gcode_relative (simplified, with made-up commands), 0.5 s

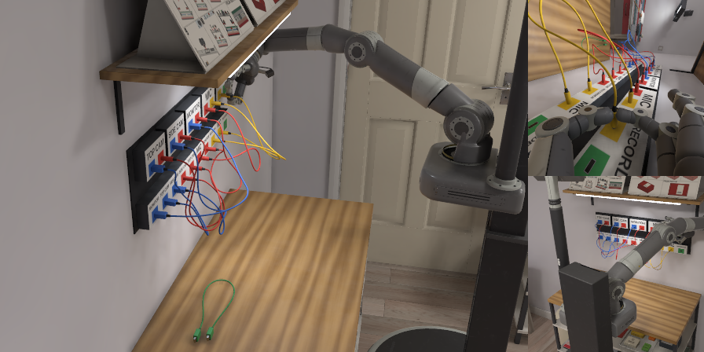R 793 80 1225, 3 90 -44, -5 44 90, 3, tips 0 -16 157, 30 94 176, 0 10 160, -30 106 172. Base. Camera -6 1846 1852, 32 -85 -42, -93 -36 1

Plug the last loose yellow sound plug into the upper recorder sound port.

G91 G1 X0.6 Y-2.0 Z1.3 A0.0 B0.0 C0.0 S0.0
